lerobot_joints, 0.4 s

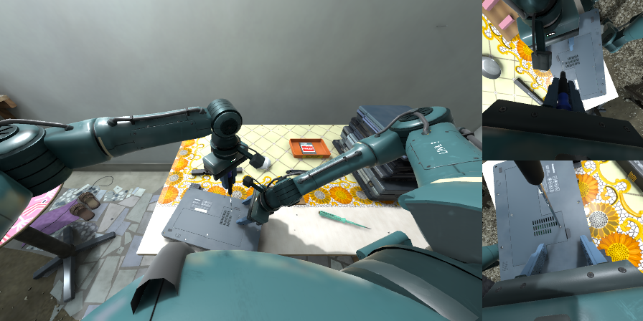R joints 81 54 -127 124 26 -31 49, 365 -130 39, 34 46 -82, 82 -57 1, 66. L joints 89 -1 -92 86 89 -88 -68, 393 -95 192, 0 0 -100, -41 91 0, 17. Torso joints 381. Base. Head -20 45. Camera 105 -28 572, 67 -24 -71, -34 -94 0
{"right_j1.pos": 81.3, "right_j2.pos": 54.3, "right_j3.pos": -126.7, "right_j4.pos": 124.3, "right_j5.pos": 26.4, "right_j6.pos": -30.7, "right_j7.pos": 48.7, "right_grip.pos": 60, "left_j1.pos": 89.3, "left_j2.pos": -1.1, "left_j3.pos": -92.3, "left_j4.pos": 86.3, "left_j5.pos": 89.2, "left_j6.pos": -87.9, "left_j7.pos": -68.3, "left_grip.pos": 15, "t1.pos": 381.4, "forward.pos": 0.0, "left.pos": 0.0, "turn_left.pos": 0.0, "pan.pos": -20.1, "tilt.pos": 44.9}

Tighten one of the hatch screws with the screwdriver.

{"right_j1.pos": 80.9, "right_j2.pos": 54.1, "right_j3.pos": -126.6, "right_j4.pos": 124.3, "right_j5.pos": 26.0, "right_j6.pos": -31.1, "right_j7.pos": 48.9, "right_grip.pos": 60, "left_j1.pos": 89.4, "left_j2.pos": -0.7, "left_j3.pos": -92.1, "left_j4.pos": 87.0, "left_j5.pos": 89.4, "left_j6.pos": -88.2, "left_j7.pos": -11.4, "left_grip.pos": 0, "t1.pos": 380.0, "forward.pos": -0.1, "left.pos": -0.1, "turn_left.pos": 0.0, "pan.pos": -20.1, "tilt.pos": 44.9}
